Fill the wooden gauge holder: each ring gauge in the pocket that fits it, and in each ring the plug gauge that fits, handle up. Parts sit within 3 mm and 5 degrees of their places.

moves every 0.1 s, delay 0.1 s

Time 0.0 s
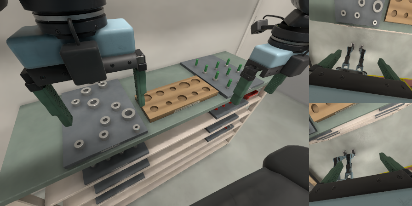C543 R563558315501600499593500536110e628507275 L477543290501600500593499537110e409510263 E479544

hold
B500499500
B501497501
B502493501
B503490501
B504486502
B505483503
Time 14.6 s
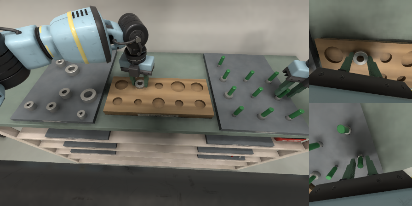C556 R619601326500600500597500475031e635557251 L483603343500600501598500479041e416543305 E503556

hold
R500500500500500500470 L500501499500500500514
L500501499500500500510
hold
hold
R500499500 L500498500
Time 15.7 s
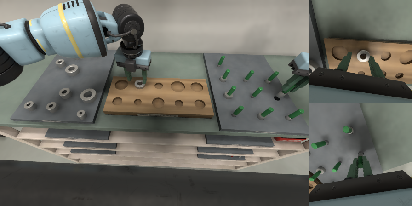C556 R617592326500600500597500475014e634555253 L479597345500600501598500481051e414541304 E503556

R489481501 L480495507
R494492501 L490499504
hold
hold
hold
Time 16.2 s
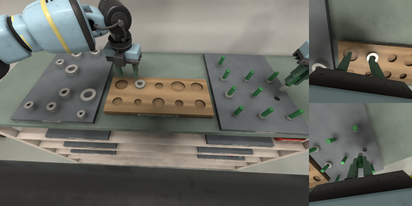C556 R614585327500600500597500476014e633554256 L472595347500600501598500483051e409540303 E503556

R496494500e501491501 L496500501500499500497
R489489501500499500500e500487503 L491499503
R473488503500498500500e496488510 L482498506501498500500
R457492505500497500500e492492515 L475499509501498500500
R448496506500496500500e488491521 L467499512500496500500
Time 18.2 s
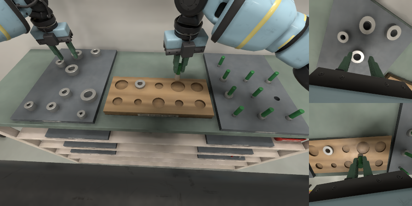C556 R517582338500600501599500514014e584542297 L404591371500600504598499522048e389539293 E503556

R445501507500495500500e449494506 L468499512501496501500
R446500506501495500500e446493504 L473501510501497500500
R452502505501496500500e452495500 L479505508500498500500
R462505504501497501500 L484509506
R476510503 L492511503500499501500
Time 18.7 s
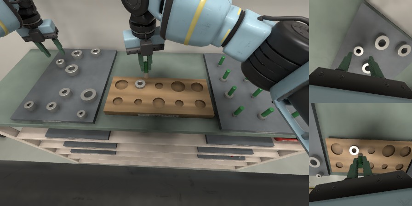C556 R489583341500600502597500522014e556539300 L389592376500600504596499527048e395539297 E503556

R488514502500499500500 L498510501
R496514501 L500508500
R498509500 L500506500
R500504500
hold
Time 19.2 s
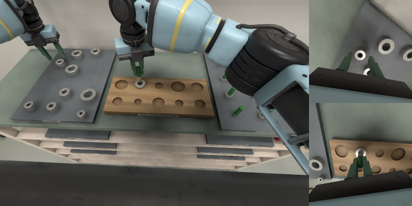C556 R484588342500600502597500524014e549542300 L387596376499600504596500528048e396541298 E503556

hold
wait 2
R501500501 L500502499
R501500501499500499500 L500505499
R501502500 L499508499
R500504500 L500510499
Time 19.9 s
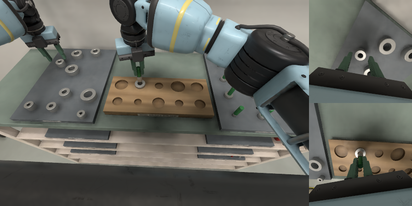C556 R484589342500600501597499524014e548542300 L387598376499600505596500528048e396542297 E503556

R500508500 L500510499
R500510500 L501509500
R500512500 L501507501
R500513500 L500505501
R500513500 L500502500
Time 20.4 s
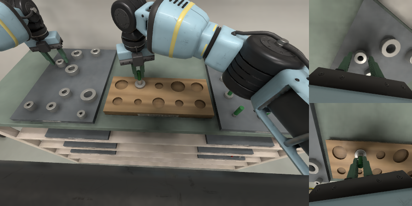C556 R484594342501600501597499524014e548545300 L387602376499600504596500528048e396544297 E503556

R500511500
R500506500
hold
hold
R500501500499500500516 L500500500500500500460
L500500500500500500460
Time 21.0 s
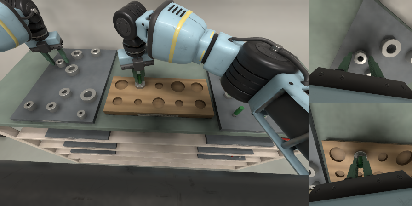C556 R484598342501600501597499524014e548547299 L387603376499600505596500528048e396544297 E503556

R500500500 L500500500500500500460
L500500500500500500490
R500498500 L500499500500500500490
R500493500 L500492500500500500490
R501484500 L503485498
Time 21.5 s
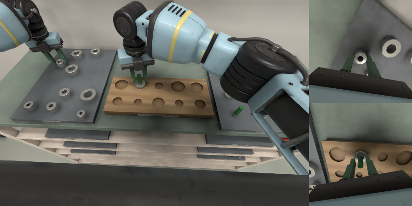C556 R484597342501600500597499524030e548547299 L387603376499600504596500528036e396544297 E503556

R504471500e503482501 L512479492501502500500
R507463500501501500500e505477502 L520479485501503500500
R508468500 L520485484500502500500
R508480500 L516495487499502499500
R506491501 L509499494
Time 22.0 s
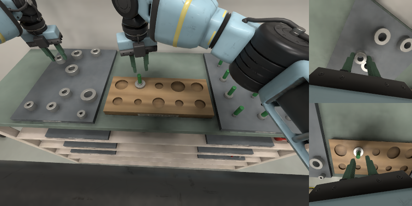C556 R486583342501600501597499523030e550539300 L394594371498600506597500525036e387540292 E503556

L503500498
L501499499500500500500
hold
L500499500
R501500500 L500500500
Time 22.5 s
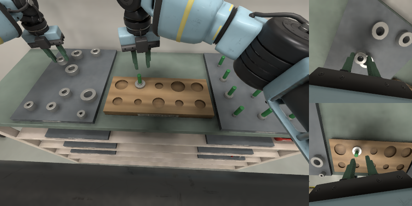C556 R488581342501600501597499523030e551538300 L397594369499600505597500524036e386540291 E503556

R507500501500501500500 L504500498
R517501501 L509500494500501500500
R532501502500502500500 L517499487500502500500
R545501504501504500500 L525498482500503500500
R552501504501505500500e549502498 L532498478500505500500e490495490
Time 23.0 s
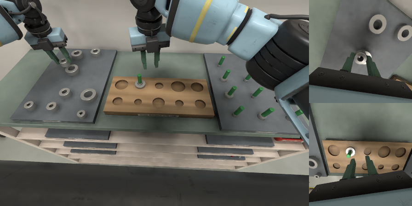C556 R498581343501600501598499520030e559539300 L402594366499600505597500522036e384540289 E503556

R555501504501505500500 L535498475500506500500
R556501504501506500500 L536499473500507500500
R556502504501507500500 L537499473500507499500
R556501504501507500500 L537499474499508499500
R556501504502507500500e543500484 L537499474499508500500
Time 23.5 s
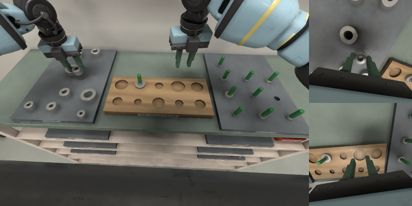C556 R527582345501600504600499509030e584541297 L421593352500600506599500511036e379539285 E503556

R556502504502508500500e540499483 L537499474500508500500
R556501504501508500500e536500482 L536499474500508500500
R555501504501507500500 L536499474500508500500
R555501504502507500500 L537499474500508500500
R557502504502507500500 L537499474499508499500
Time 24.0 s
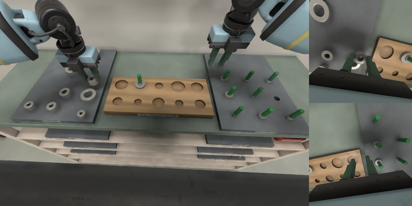C556 R557583347501600507600499495030e605542288 L441593338500600506600500495036e381539287 E503556

R557501504502507500500 L536499474499507499500e513497510
R556501504501506500500 L533500476500505500500e513497510
R554502504501505500500 L529501479500504500500e514499510
R547503503501504500500 L523504483500503500500e512500508
R538505503501503500500 L518507487500502499500
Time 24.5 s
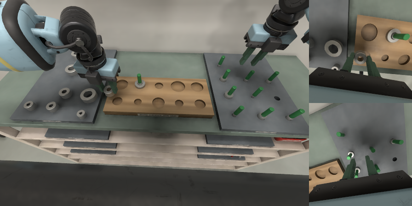C556 R587584349501600509599500484030e619543277 L459593326501600506599500485036e387538292 E503556

R525511502500502499500 L510511493
R513515501 L504512497
R505513501 L500509500
R502509500 L500506500500501500500
R500504500
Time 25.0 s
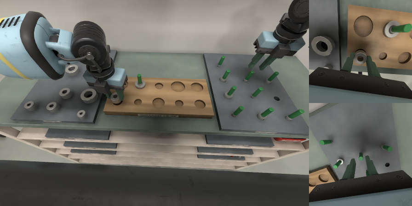C556 R597590350502600509598500482030e622545273 L462599323501600506599499483036e390541294 E503556

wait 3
R500500500
hold
hold
R500504499 L500501500
R500509499 L500502500
R500514499 L500504500
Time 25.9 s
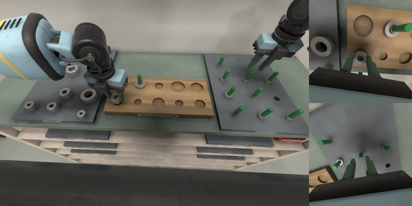C556 R597591350502600510598500482030e622546273 L462600323501600506598500483036e390541294 E503556

R500516500 L500505500
R500516500 L500506500
R500515500e501502499 L500506501
R500512500 L500506500
R500507500 L500505500
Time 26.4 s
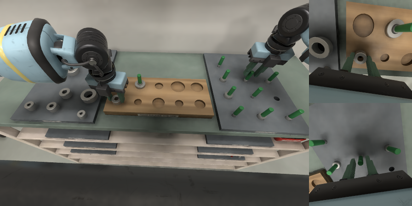C556 R597599350502600509598500482030e623549272 L462602323501600506599500483036e390543294 E503556

hold
hold
hold
R500500500500500500470 L500501500500500500526
hold
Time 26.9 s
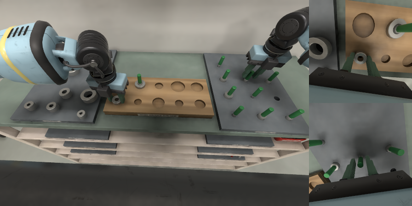C556 R597601350502600510598500482030e623549272 L462603323501600506599500483036e390543294 E503556

hold
hold
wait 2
R500496500 L500496500
R500489501 L499489500
R496479500 L494483506501499500500
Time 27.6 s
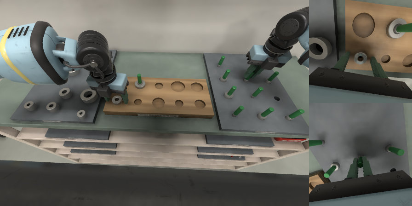C556 R597600349502600509598500482014e623549272 L462603323501600506599500483062e390543294 E503556

R489471497500499500500 L486481516501498500500
R483473496 L482484521501498500500
R482484497500499500500 L484491518501498500500
R487493498 L490497513
R494498499 L496499506
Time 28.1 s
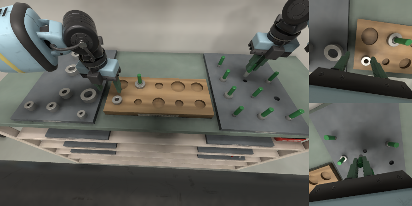C556 R591589349502599510599500483014e622545274 L456595330501600507599500485062e387540292 E503556

L499500501
hold
hold
R493500498500499500500 L498500503
R484500496500498500500 L495499506501499500500
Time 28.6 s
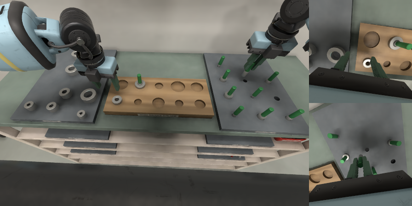C556 R589588348502599510599500483014e621545274 L455595332501600507599500486062e387540292 E503556

R470499494500497500500 L490499512
R458498492500496500500e490498510 L484498518501498500500
R450497490500495500500e487498512 L479498524502497500500
R448497489500494500500e484500514 L476497527503497500500
R447498488500493501500e480500517 L475497529503496500500
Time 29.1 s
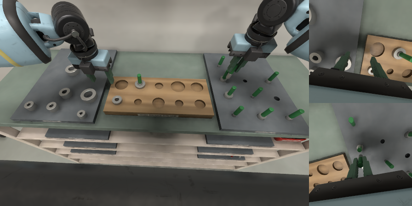C556 R569588344501599510600500491014e617545278 L447594341501599510599500489062e385540291 E503556

R447498489500492501500e478499518 L475498529503496501500
R446497489500491500500e476498518 L475497530504495501500
R446498488500491500500 L475497530504495500500
R446497488500491500500 L474496529504495500500
R446498489500491500500 L474498529504494500500e501496500
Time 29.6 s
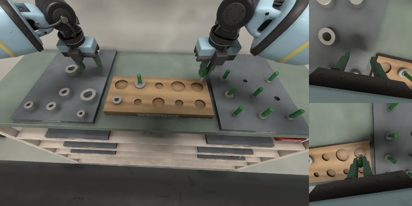C556 R540586338500599511600500506014e605544288 L433592357500599516600501498062e384539290 E503556

R447498489500491501500 L475497529504494500500
R447498489500491501500 L475497530504495500500
R447498488500491500500 L475498529504495500500
R446497489501490500500e459495513 L475497530504495500500
R446497489501491500500e459494510 L475497530504495501500
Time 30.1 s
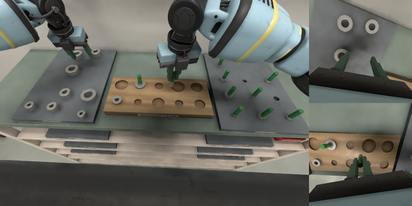C556 R511585332498599510597500523014e585544297 L419591373498597522600500508062e386539291 E503556

R447497488500492501500e457496508 L475497529504495501500
R447497488500492501500e455496505 L476496528504496500500
R448499488500492500500e455497502 L477499526503497500500
R447498489501493500500e452496500 L481499524503497500500
R449499489500494500500e454497497 L484503520
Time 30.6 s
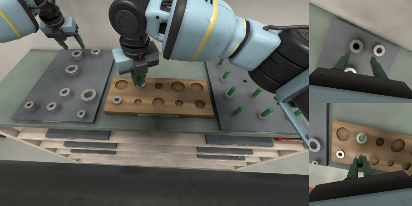C556 R483584326496599510593500538014e561542301 L406590388496596528599500516062e394539296 E503556

R457500491500495501500e459497496 L488505515
R466502493501497501500 L492508510501499501500
R478509495 L496511505
R488514497500499500500 L499510502
R496513500 L501508500
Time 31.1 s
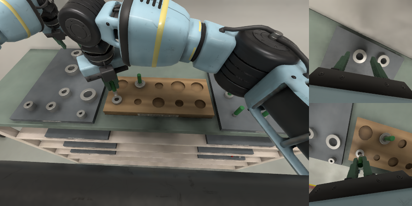C556 R464586322495599510590500543014e542541298 L401593393495596529598500518062e402541300 E503556

R499508500 L501505500
R501504500 L500502500
hold
R500500500
hold
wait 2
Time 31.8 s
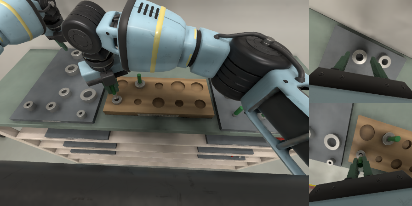C556 R464589322495599510590500544014e541543298 L401595393495596529598500517062e402542300 E503556

R499500500499500500500 L500502500
R499500501498500499500 L499505500
R499501501 L499509500
R499503500 L500510500
R500505500 L501510500
R500507500 L500509500
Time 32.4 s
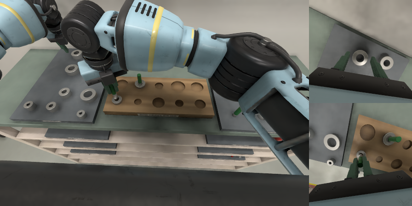C556 R463590322496600508590500544014e540543298 L401598393495596529598500517062e402544300 E503556

R500510500 L500507500
R500513500 L500505500
R500513500
R500511500
R500506500
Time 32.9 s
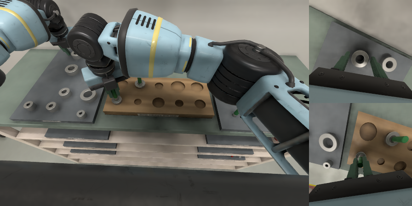C556 R463596322496600508590500544014e540547298 L401602393495596529598500517062e403545300 E503556

hold
hold
R500500500
R500500500500500500516 L500500500500500499460
L500500500500500499460
L500501500500500500460
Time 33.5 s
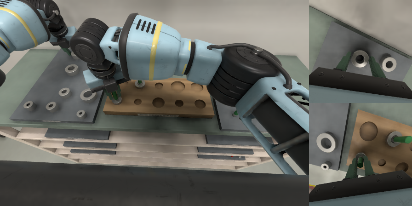C556 R463597322496600508590500544027e540547298 L401601393495596529598500517049e403545300 E503556

L500501500500500500490
R500499500 L500500500500500500490
R500493500 L500493499500500500490
R501484500 L503485498
R504471499 L514479495500501500500
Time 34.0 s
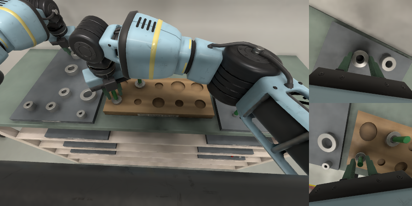C556 R463595322496600508590500544030e540547297 L401600393495596529598500518048e402545300 E503556

R508464499500501500500e506478502 L524478491500503500500
R511469499 L524485491
R511481499 L519493493500502500500
R506492499 L510499496
hold
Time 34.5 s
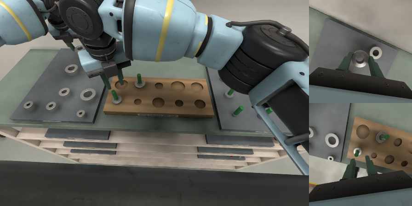C556 R468581322496600509590500543030e543539299 L411593389496596529599500514048e398541298 E503556

hold
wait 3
L501499500
hold
L501499500
hold
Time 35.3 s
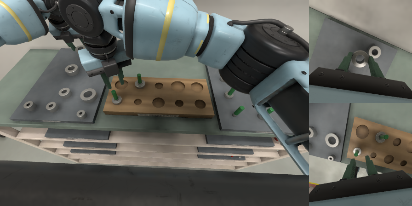C556 R468581322496600508590500543030e544539299 L412593389496596529599500514048e398541298 E503556

hold
hold
R506500499500501500500 L506499497500501500500
R514500498 L515499494500502500500
R527500497500502500500 L528499489501503500500
R538501495499504500500 L540498485500505500500
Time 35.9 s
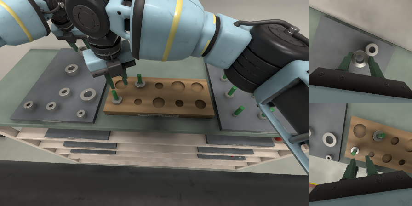C556 R472581321496600509591500542030e547539299 L416593388497596529599500512048e397541298 E503556

R545501494499505500500 L547498483500507500500
R549501494499506500500e547503500 L550498482500508500500
R550501494499507500500e548501497 L550499481500508500500
R550501494498507500500 L551499481500509500500
R550501494498508499500 L551499481500510500500
